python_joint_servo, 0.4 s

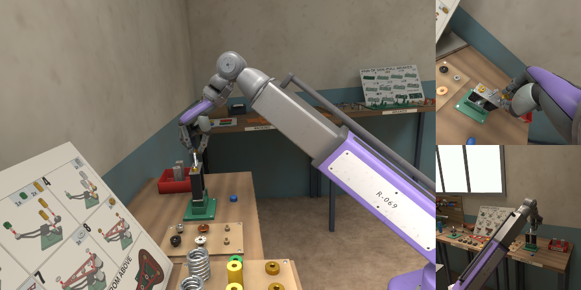R joints 40 130 173 14 -96 -17, 543 -337 985, 0 0 -100, 96 -29 0, 7, tips 15 38 122, 23 61 122, 6 58 122, -8 28 64, -17 31 57. Torso joints 263. Base. Camera 632 365 1181, -20 -94 -26, -97 23 -9
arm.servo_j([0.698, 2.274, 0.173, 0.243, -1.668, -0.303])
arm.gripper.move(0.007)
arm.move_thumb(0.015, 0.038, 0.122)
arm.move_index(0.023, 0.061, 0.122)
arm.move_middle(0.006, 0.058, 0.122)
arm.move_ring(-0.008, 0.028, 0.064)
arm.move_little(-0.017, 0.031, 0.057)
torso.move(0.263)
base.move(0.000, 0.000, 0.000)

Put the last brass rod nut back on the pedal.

arm.servo_j([0.697, 2.260, 0.165, 0.239, -1.652, -0.308])
arm.gripper.move(0.000)
arm.move_thumb(0.016, 0.047, 0.118)
arm.move_index(0.022, 0.056, 0.122)
arm.move_middle(0.006, 0.054, 0.120)
arm.move_ring(-0.009, 0.029, 0.063)
arm.move_little(-0.016, 0.031, 0.058)
